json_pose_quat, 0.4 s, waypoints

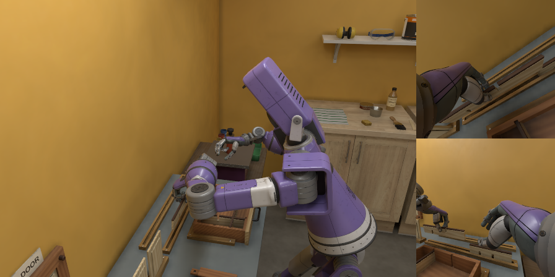R 412 -324 207, 36 70 -61, 86 0 50, 28, tips 15 25 124, 24 68 125, 6 68 125, -10 40 66. L 521 -26 134, -1 0 -100, -100 1 1, 3, tips 16 -38 125, 23 -57 123, 4 -57 124, -10 -40 66. Base. Camera 122 1157 1005, 21 -88 -42, -97 -23 -1
{"right": {"position": [0.412, -0.324, 0.207], "rotation": [0.088, -0.563, -0.700, -0.430], "gripper": 0.028, "thumb": [0.015, 0.025, 0.124], "index": [0.024, 0.068, 0.125], "middle": [0.006, 0.068, 0.125], "ring": [-0.010, 0.040, 0.066]}, "left": {"position": [0.521, -0.026, 0.134], "rotation": [0.002, 0.704, -0.710, -0.002], "gripper": 0.003, "thumb": [0.016, -0.038, 0.125], "index": [0.023, -0.057, 0.123], "middle": [0.004, -0.057, 0.124], "ring": [-0.010, -0.040, 0.066]}, "base": [0.000, 0.000, 0.000]}

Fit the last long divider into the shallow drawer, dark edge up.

{"right": {"thumb": [0.015, 0.026, 0.124], "index": [0.024, 0.069, 0.126], "middle": [0.007, 0.068, 0.125]}, "left": {"position": [0.389, -0.114, 0.130], "rotation": [0.029, 0.700, -0.713, -0.027], "gripper": 0.000, "thumb": [0.017, -0.062, 0.115], "index": [0.021, -0.046, 0.119], "middle": [0.005, -0.047, 0.119]}}
